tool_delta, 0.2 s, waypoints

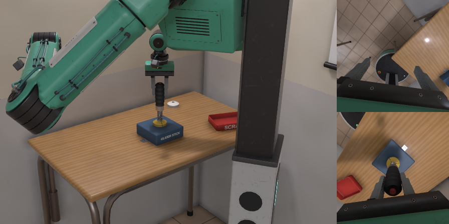R -29 675 1708, 0 100 -1, -100 0 0, 37. L -347 576 1292, 0 100 0, 31 0 95, 110. Base. Camera 869, 0 41 91, 100 -1 0

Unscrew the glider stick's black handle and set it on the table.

R498501500500499445490 L500500500 B500500500
